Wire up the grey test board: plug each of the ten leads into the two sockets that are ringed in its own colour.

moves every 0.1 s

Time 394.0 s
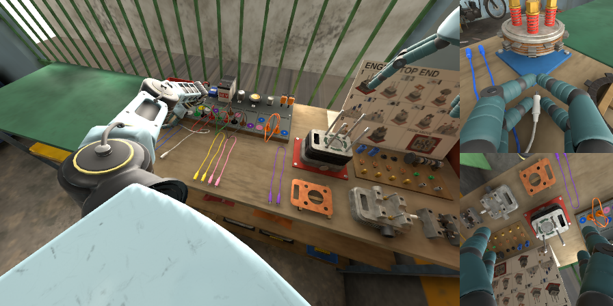C554 R585541318500600500426500567112t519434631i519566631m481566631r481434631e567514249 L418624384421544458453500588000t519506631i519492631m481489632r481513632e446564340 E543554

Lt500498499i500504498m500507497r500492497
L500501498t500498498r500491497
L500502498
hold
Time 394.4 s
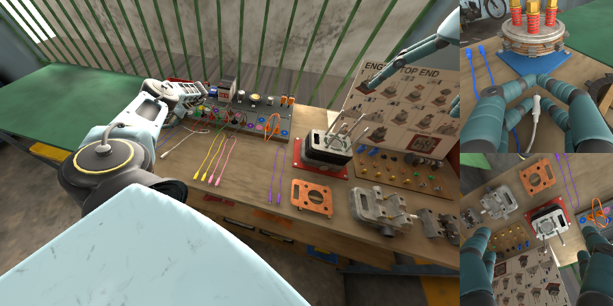C554 R585541318500600500426500567112t519434631i519566631m481566631r481434631e567514249 L418624384421544458453500588000t519506631i519493631m481489631r481512632e447564341 E543554

hold
hold
L500501498
L500500498
L500499498
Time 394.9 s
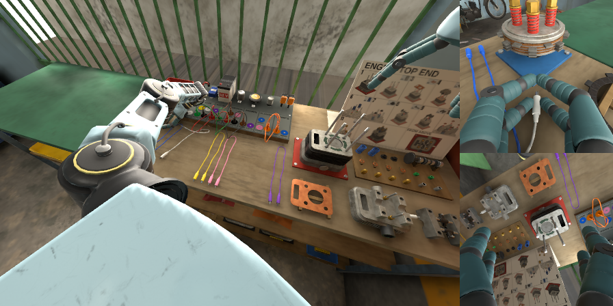C554 R585541318500600500426500567112t519434631i519566631m481566631r481434631e567514249 L418624384421544458453500588000t519506630i519493631m481489631r481512632e447564341 E543554

L500497498
L500492497
L502487495
L504481490500498500500
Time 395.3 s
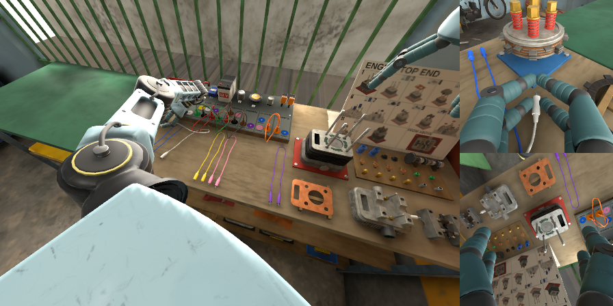C554 R585541318500600500426500567112t519434631i519566631m481566631r481434631e568514248 L418622383421544458453500588000t519506630i519493631m481489631r481511632e445562340 E543554

L507480486500496500500
L506485488
hold
hold
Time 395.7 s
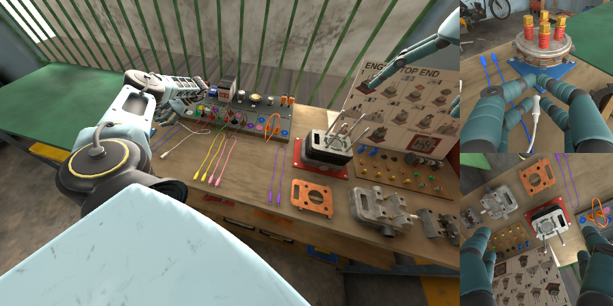C554 R585541318500600500426500567112t519434631i519566631m481566631r481434631e568514248 L420617380422544455450500587000t519506630i519493631m481489631r481511632e440558340 E543554

L500498498
hold
L500498498
L505496491502498497500e495489500
L515492476505494492500e477475495
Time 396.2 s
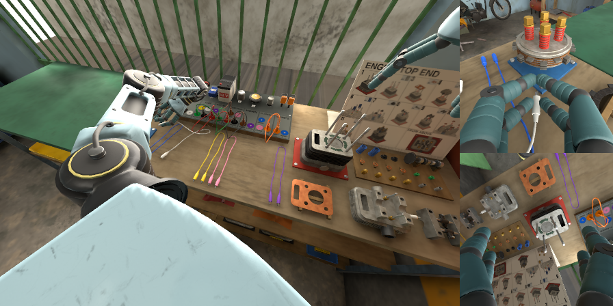C554 R585541318500600500426500567112t519434631i519566631m481566631r481434631e568514248 L420617380423545455450500587000t519506630i519493631m481489631r481511632e439558340 E543554

L522491460507490489500e464469491
L526494450506487490500e464475488
Re500500501 L526498446504485494500e474483489
L525502446501484497500e484491492
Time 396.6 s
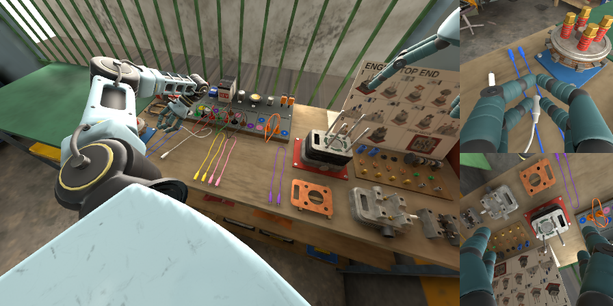C554 R585541318500600500426500567112t519434631i519566631m481566631r481434631e568514248 L427615368432555452442499581000t519506630i519493631m481489631r481511632e428549336 E543554

L525504447499483500500e487495493
L524505447498483501500e487500492
L524507447497483502500e489505494
L523510447496483503500e492509495
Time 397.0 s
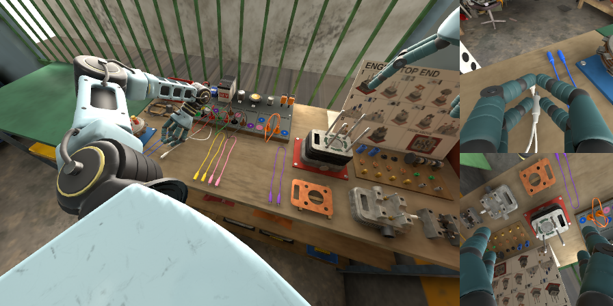C554 R585541318500600500426500567112t519434631i519566631m481566631r481434631e567514248 L437617349443555439427499568000t519506630i519493631m481489631r481511632e423548334 E543554

Re500501501 L520514452493484505500e499512500
L516518461491487506500
L511517472491491506500t500499500i500502499m500505498r500494498
Lt500503500i500498500m500502499r500497499
